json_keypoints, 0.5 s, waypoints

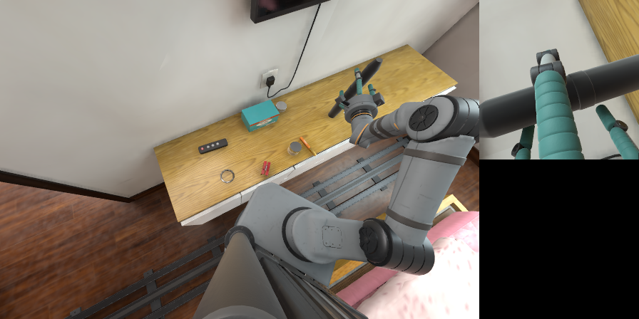R 723 26 767, 96 24 -15, -1 -52 -86, 105. Base. Camera -11 196 1294, 32 18 -93, 49 -87 0
{"arm": {"points": [608.2, -2.3, 784.8, 723.8, 58.2, 820.2, 723.0, -6.0, 713.5]}, "base": [0.0, 0.0, 0.000]}

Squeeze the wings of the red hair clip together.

{"arm": {"points": [569.6, -11.9, 793.7, 685.2, 48.6, 829.4, 684.6, -15.6, 722.6]}, "base": [-0.2, 0.1, 0.000]}
